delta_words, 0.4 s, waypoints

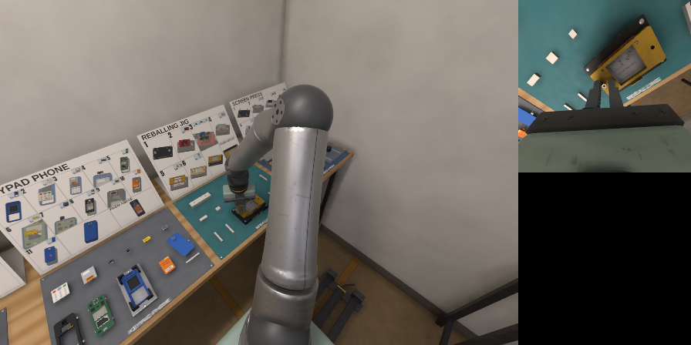R -71 659 523, 0 100 0, 99 0 14, 13. Base. Camera 706, 0 67 75, 100 0 0

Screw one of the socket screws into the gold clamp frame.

R down 1 cw 36 close 13
